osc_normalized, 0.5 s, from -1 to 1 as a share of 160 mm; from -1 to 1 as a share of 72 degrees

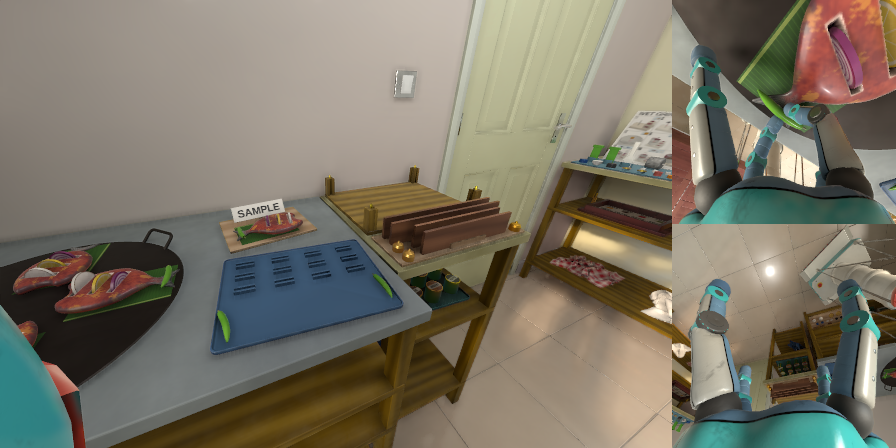R 300 -379 423, 0 0 -100, 0 100 0, 126, tips 0 -73 123, 72 0 123, 0 72 123, -72 0 123. L -49 474 23, 0 0 -100, 47 88 0, 6, tips 0 9 123, 83 0 119, 0 -10 124, -84 0 118. Base. Head 40 27. Camera 145 59 332, 68 57 -45, 64 -77 0

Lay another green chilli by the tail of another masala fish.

[0.000, 0.000, 0.000, 0.000, 0.000, 0.000, -1.00, 0.000, 0.000, 0.000, 0.000, 0.000, 0.000, 0.000, 0.000, 0.000, 0.000, 0.000, 0.000, 0.141, 0.026, 0.226, 0.000, 0.000, -0.075, 0.63, 0.000, 0.068, 0.008, 0.037, 0.000, -0.028, 0.000, -0.072, 0.009, -0.035, 0.000, -0.029, 0.000, 0.000, 0.000, 0.000, 0.000]
